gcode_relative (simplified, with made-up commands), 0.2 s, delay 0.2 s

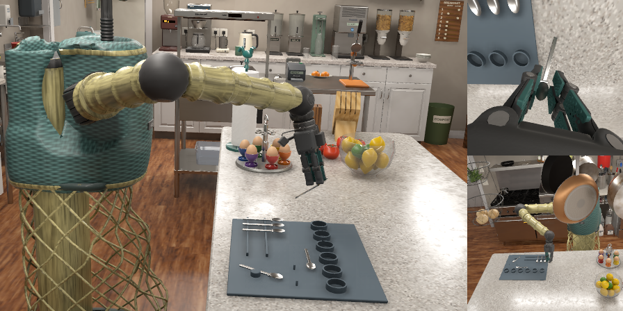R 772 -249 137, 27 -6 -96, 22 98 1, 21. Base. Camera 750 -1898 665, -13 95 -28, 99 15 4

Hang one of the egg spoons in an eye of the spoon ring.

G91 G1 X-14.6 Y35.9 Z8.6 A-0.5 B-4.3 C7.9 S12.3
